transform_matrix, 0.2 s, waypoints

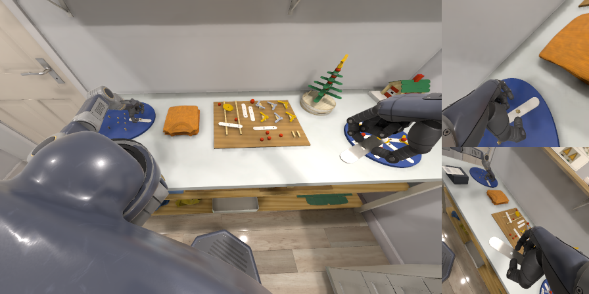R 393 -106 351, 0 0 -100, 50 87 0, 10, tips 17 29 107, 18 63 108, 6 45 64, -10 42 58, -22 42 53. L 383 743 33, 0 0 -100, -90 -43 0, 26, tips 16 -19 106, 17 -75 108, 6 -44 74, -10 -40 66, -21 -40 59. Base. Head 32 53. Camera 96 41 585, 51 32 -80, 53 -85 0
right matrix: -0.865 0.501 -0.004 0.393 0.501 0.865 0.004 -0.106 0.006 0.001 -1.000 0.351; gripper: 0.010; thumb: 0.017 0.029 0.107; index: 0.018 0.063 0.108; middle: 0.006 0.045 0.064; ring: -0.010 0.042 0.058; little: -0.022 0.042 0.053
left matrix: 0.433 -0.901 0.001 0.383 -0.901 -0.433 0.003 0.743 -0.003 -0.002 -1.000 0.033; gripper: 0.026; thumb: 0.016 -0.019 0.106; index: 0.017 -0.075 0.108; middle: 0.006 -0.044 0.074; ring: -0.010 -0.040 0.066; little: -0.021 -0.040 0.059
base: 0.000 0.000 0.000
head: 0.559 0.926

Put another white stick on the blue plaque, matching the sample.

right matrix: -0.861 0.509 -0.007 0.393 0.509 0.861 0.007 -0.107 0.009 0.003 -1.000 0.351; gripper: 0.000; thumb: 0.017 0.031 0.105; index: 0.019 0.058 0.105; ring: -0.010 0.041 0.058; little: -0.021 0.041 0.053
left matrix: 0.432 -0.902 0.000 0.412 -0.902 -0.432 0.002 0.678 -0.002 -0.001 -1.000 0.063; gripper: 0.027; thumb: 0.016 -0.018 0.106; index: 0.016 -0.076 0.108; ring: -0.010 -0.041 0.065
